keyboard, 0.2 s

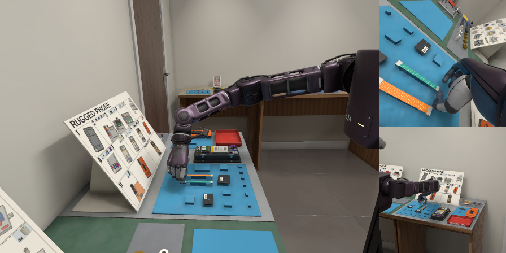R -35 393 620, 1 100 -1, -17 -1 -99, 10, tips 14 22 90, 15 54 91, 5 36 62, -8 34 55, -18 32 50. Base. Camera 411, -1 32 95, 100 4 0

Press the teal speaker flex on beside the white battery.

> x1 thumb 0 1 0 index 0 2 0
